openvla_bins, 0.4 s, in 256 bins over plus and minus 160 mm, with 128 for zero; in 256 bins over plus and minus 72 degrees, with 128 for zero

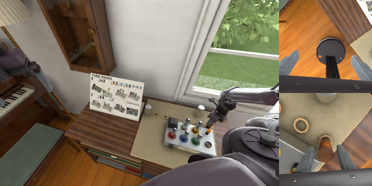R 488 202 802, 0 70 72, 91 -29 28, 46. L -333 3 344, 0 70 72, 88 -34 33, 110. Base. Head -29 46. Camera 799, 0 -70 -72

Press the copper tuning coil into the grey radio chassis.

128 136 136 128 128 128 107 128 128 128 128 128 128 255 128 128 128 128 128
